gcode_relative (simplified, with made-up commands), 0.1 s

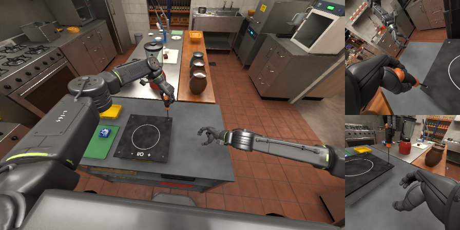R 418 -116 173, -13 51 -85, 97 25 1, 44, tips 12 11 104, 20 67 105, 5 68 105, -8 34 55, -18 33 50. L 586 83 260, 0 0 -100, 43 91 0, 26, tips 14 -18 104, 20 -57 105, 6 -57 105, -9 -36 47, -18 -35 43. Base. Head 6 52. Camera 130 7 719, 62 6 -78, 10 -99 0

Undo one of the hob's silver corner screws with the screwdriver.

T1 G91 G1 X0.0 Y0.0 Z0.0 A0.0 B0.0 C0.0 S44.3
T2 G91 G1 X0.8 Y-0.4 Z-0.8 A0.0 B0.0 C0.0 S11.5
